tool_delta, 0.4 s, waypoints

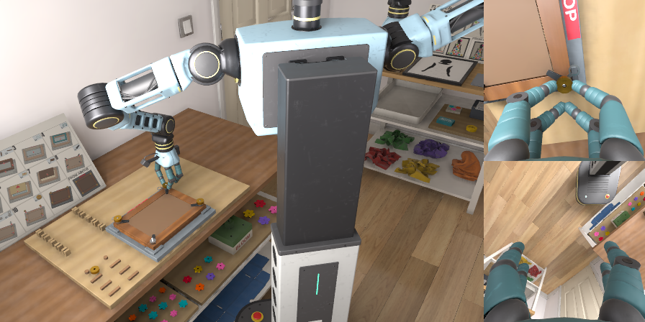R 462 479 1301, 0 100 0, -99 0 -14, 112, tips 19 -66 131, 19 66 131, -19 66 131, -19 -66 131. L -276 828 1146, 0 100 0, -67 0 75, 17, tips 20 17 130, 19 -17 131, -19 -3 130, -19 7 130. Base. Camera 904, -2 55 83, 100 4 0

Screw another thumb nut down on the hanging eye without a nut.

R500500500t500500500i500500500m500500500r500500500 L500500499500500501502t500502500i500498500m500498500r500502500 B500500500
